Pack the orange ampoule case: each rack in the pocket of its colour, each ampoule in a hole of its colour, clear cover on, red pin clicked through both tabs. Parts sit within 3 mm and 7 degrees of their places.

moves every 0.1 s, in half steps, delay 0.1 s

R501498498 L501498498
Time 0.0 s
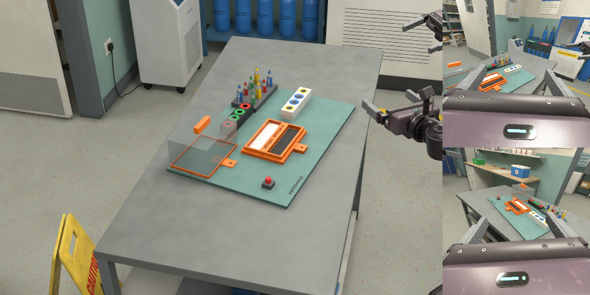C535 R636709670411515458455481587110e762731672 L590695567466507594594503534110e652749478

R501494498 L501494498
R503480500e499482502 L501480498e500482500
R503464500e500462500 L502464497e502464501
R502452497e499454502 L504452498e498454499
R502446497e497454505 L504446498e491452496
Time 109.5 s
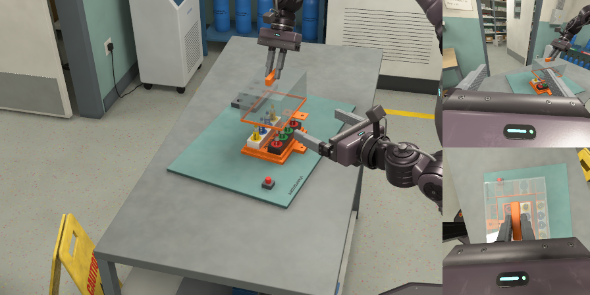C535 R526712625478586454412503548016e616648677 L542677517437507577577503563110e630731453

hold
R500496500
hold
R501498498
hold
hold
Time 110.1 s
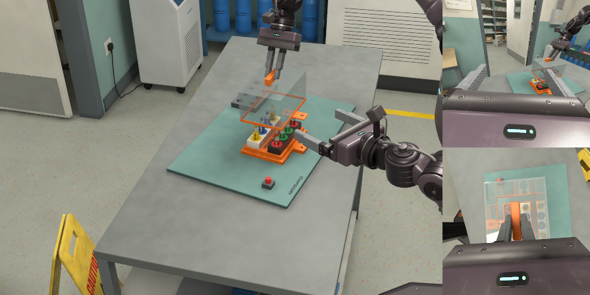C535 R525712625478586454412503548016e615648677 L542678517437507577577503563110e630731453

R503510500
R502526497
R502544497501500498500
R502554497
R503558500
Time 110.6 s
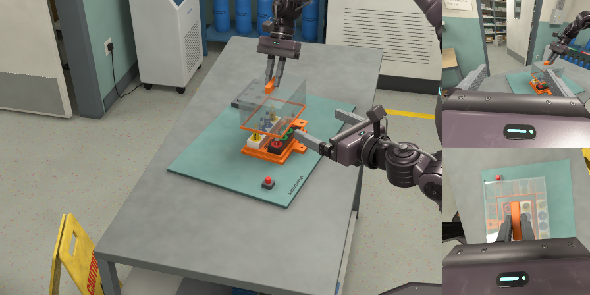C535 R525721624478587455412503548016e614651677 L542678517437507577577503563110e630731453

R503556500
R503546500
R504532501502500501500
R504514501
hold
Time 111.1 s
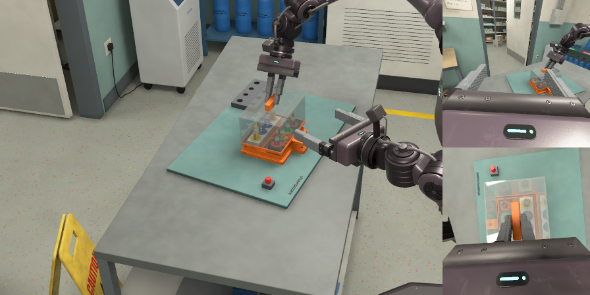C535 R525732624478587456412502548016e612655678 L542678517437507577577503563110e630731453

hold
R500500500
R500504500497500500500
R502504501
R504502501
R509502501
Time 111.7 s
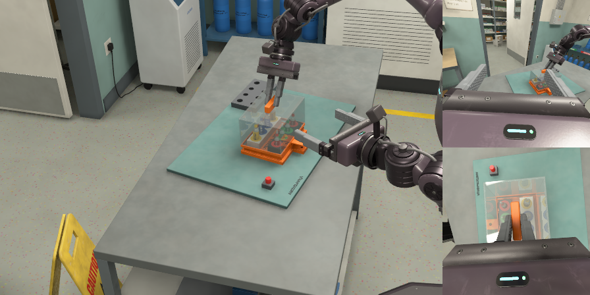C535 R525734624478586455412503548016e612656678 L542678517437507577577503563110e630731453

R510502502
R509504501
R507508500499500504500
R506512499
R504514501499500504500
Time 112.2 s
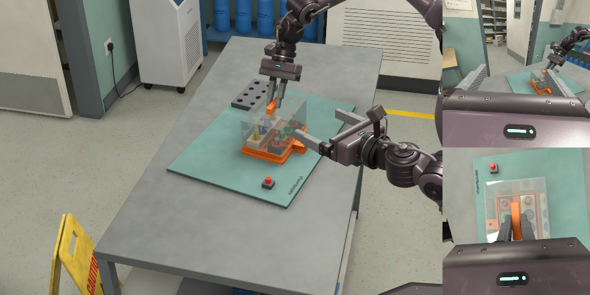C535 R527736625476586454412501548016e614658679 L542678516437507577577503563110e630731453

hold
hold
R503498500500500500500
hold
R501500498500500500512
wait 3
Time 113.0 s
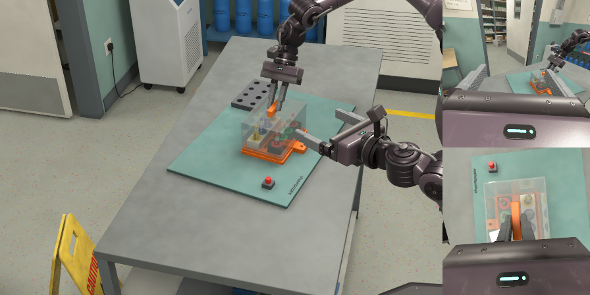C535 R527738625475585454412500548016e615659680 L542677517437507577577503563110e630731453

hold
R503500500
R504496501
R504478501
R502456497500502500500
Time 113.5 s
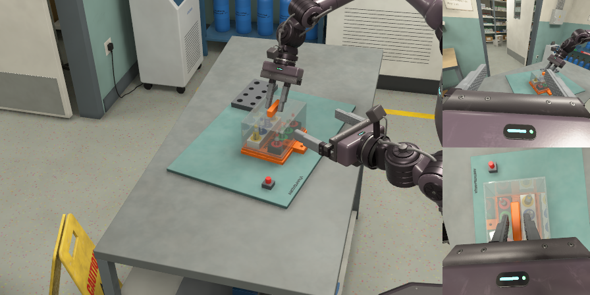C535 R527736625475585454412500548028e615658680 L542678516437507577577503563110e630731453

R499442484500508500500
R496442471501516498500e496474492
R495472455502526497500
R493508444502534497500
R492528438502536497500
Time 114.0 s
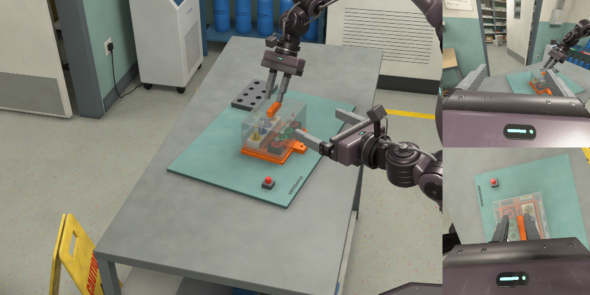C535 R525728615468586461423501564028e613654678 L542678516437507577577503563110e630731453

R491528440502536497500
R492526438502536497500
R493526439502538497500
R493526439502538497500
R495526441502536497500e440494443
